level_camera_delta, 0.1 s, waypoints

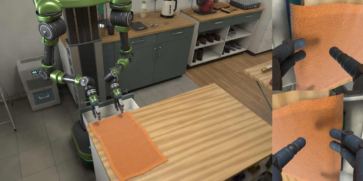R -226 1045 1038, 18 91 -36, -41 41 82, 40, tips 0 -29 145, 12 28 147, -12 28 147. L -83 1046 1110, 19 91 -37, 41 -41 -81, 39, tips 0 29 146, 12 -28 147, -12 -27 147. Base. Camera 1901, 1 62 78, 100 -2 0

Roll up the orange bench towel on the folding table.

R489511521496500498501t500499500i500500500m500500500 L489511521496500498499t500499500i500501500m500502500 B500500500
